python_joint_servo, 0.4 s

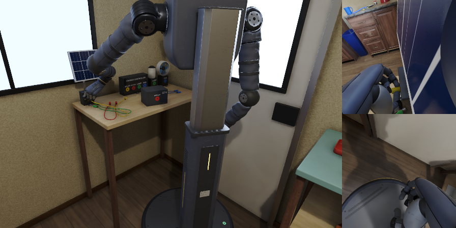R joints -17 6 -22 54 2 -34 93, 160 -139 518, -16 61 -78, 27 -73 -63, 11, tips 18 29 106, 18 65 108, 6 43 74, -10 40 66, -22 39 59. L joints 35 40 -48 63 19 -95 157, 515 511 835, 29 25 -93, 67 -74 1, 0, tips 12 -38 105, 18 -58 108, 6 -45 62, -10 -43 56, -22 -42 51. Torso joints 815. Base. Camera -851 361 1319, 88 -25 -40, -25 -97 3
right.servo_j([-0.289, 0.106, -0.379, 0.950, 0.030, -0.594, 1.617])
right.gripper.move(0.011)
right.move_thumb(0.018, 0.029, 0.106)
right.move_index(0.018, 0.065, 0.108)
right.move_middle(0.006, 0.043, 0.074)
right.move_ring(-0.010, 0.040, 0.066)
right.move_little(-0.022, 0.039, 0.059)
left.servo_j([0.613, 0.705, -0.841, 1.107, 0.324, -1.658, 2.732])
left.gripper.move(0.000)
left.move_thumb(0.012, -0.038, 0.105)
left.move_index(0.018, -0.058, 0.108)
left.move_middle(0.006, -0.045, 0.062)
left.move_ring(-0.010, -0.043, 0.056)
left.move_little(-0.022, -0.042, 0.051)
torso.move(0.815)
base.move(0.000, 0.000, 0.000)

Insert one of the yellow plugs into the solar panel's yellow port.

right.servo_j([-0.290, 0.108, -0.379, 0.953, 0.033, -0.595, 1.616])
right.move_thumb(0.018, 0.029, 0.107)
right.move_ring(-0.010, 0.040, 0.065)
right.move_little(-0.021, 0.039, 0.060)
left.servo_j([0.571, 0.787, -0.892, 1.251, 0.330, -1.607, 2.700])
left.move_thumb(0.022, -0.062, 0.087)
left.move_index(0.025, -0.031, 0.088)
left.move_middle(0.006, -0.044, 0.063)
left.move_ring(-0.011, -0.043, 0.056)
left.move_little(-0.021, -0.042, 0.051)
base.move(0.000, 0.000, -0.001)
